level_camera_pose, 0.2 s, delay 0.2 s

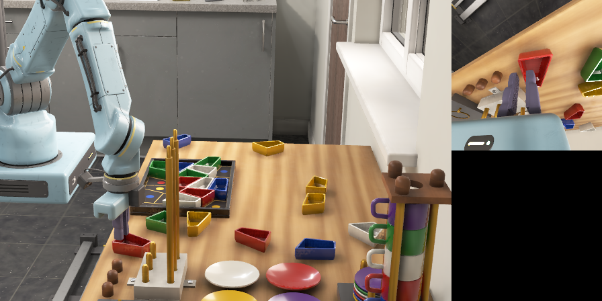R -194 627 1337, 0 100 0, 31 0 95, 13. Base. Camera 678, 0 33 95, 100 -1 0
R451657584500600500531500595013 B500500500

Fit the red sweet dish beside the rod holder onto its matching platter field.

hold
